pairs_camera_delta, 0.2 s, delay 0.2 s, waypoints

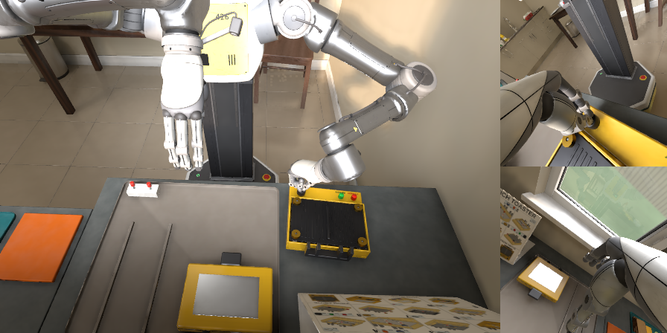R -95 -52 554, 0 64 77, -4 77 -64, 104, tips 9 -10 133, 25 112 135, 7 113 135, -11 113 131. L 164 64 942, 1 64 77, 78 48 -41, 0, tips 18 -45 134, 25 -55 135, 7 -52 134, -11 -44 63. Base. Camera 836, 0 -64 -77

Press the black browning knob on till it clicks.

R: position x=+1 y=+1 z=-1 | L: position x=-1 y=+3 z=-1 rotation rx=+0.7 ry=-0.5 rz=+0.2 thumb thumb_x=+6 thumb_y=-42 thumb_z=-25 index index_x=-5 index_y=+20 index_z=-10 middle middle_x=-2 middle_y=+18 middle_z=-12 ring ring_x=+0 ring_y=-1 ring_z=-1 | base forward=+0 left=+0 turn_left=+0.0
